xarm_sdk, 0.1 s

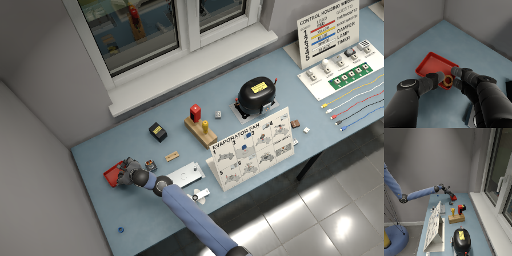R 695 -857 88, 52 -39 -76, -46 -88 14, 15, tips 0 -19 176, 15 16 177, -15 21 178. Base. Camera 272 -321 1642, 6 -44 -89, -100 -4 -4
arm.set_servo_cartesian([695.4, -857.4, 88.3, 169.6, -39.6, -21.2])
arm.set_gripper_position(85)
arm.move_thumb(0.0, -19.3, 176.2)
arm.move_index(15.2, 15.6, 176.8)
arm.move_middle(-15.2, 21.3, 178.2)
base.move(0.0, 0.0, 0.0)

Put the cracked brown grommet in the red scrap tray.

arm.set_servo_cartesian([742.7, -857.3, 83.6, 170.6, -39.8, -18.5])
arm.set_gripper_position(72)
arm.move_thumb(0.0, -17.5, 175.7)
arm.move_index(15.2, 17.2, 177.5)
arm.move_middle(-15.2, 18.1, 177.1)
